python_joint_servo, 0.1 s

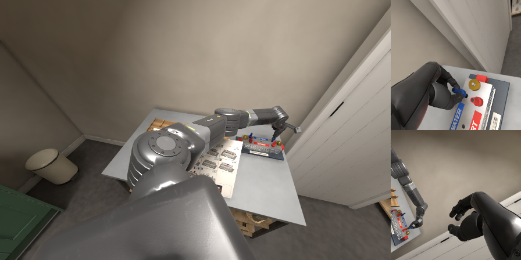R joints 100 44 -69 95 -53 46 133, 481 -30 582, 38 55 -74, -9 82 56, 14, tips 15 32 124, 24 61 126, 6 62 125, -10 40 66, -21 39 60. L joints 66 32 -66 38 57 -44 20, 682 384 116, 0 1 -100, -98 -18 0, 0, tips 16 -36 124, 16 -58 125, 7 -44 63, -11 -43 56, -22 -42 51. Torso joints 366. Base. Head 67 44. Camera 27 76 701, 27 66 -70, 92 -39 -1
right.servo_j([1.748, 0.759, -1.209, 1.657, -0.918, 0.795, 2.319])
right.gripper.move(0.014)
right.move_thumb(0.015, 0.032, 0.124)
right.move_index(0.024, 0.061, 0.126)
right.move_middle(0.006, 0.062, 0.125)
right.move_ring(-0.010, 0.040, 0.066)
right.move_little(-0.021, 0.039, 0.060)
left.servo_j([1.148, 0.550, -1.160, 0.655, 0.994, -0.770, 0.350])
left.gripper.move(0.000)
left.move_thumb(0.016, -0.036, 0.124)
left.move_index(0.016, -0.058, 0.125)
left.move_middle(0.007, -0.044, 0.063)
left.move_ring(-0.011, -0.043, 0.056)
left.move_little(-0.022, -0.042, 0.051)
torso.move(0.366)
base.move(0.000, 0.000, 0.000)
head.move(1.172, 0.774)

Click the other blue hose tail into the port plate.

right.move_ring(-0.010, 0.041, 0.066)
left.servo_j([1.145, 0.554, -1.161, 0.663, 0.992, -0.771, 0.355])
left.move_thumb(0.017, -0.043, 0.122)
left.move_index(0.017, -0.051, 0.123)
left.move_middle(0.007, -0.045, 0.064)
left.move_ring(-0.010, -0.042, 0.056)
left.move_little(-0.021, -0.041, 0.052)
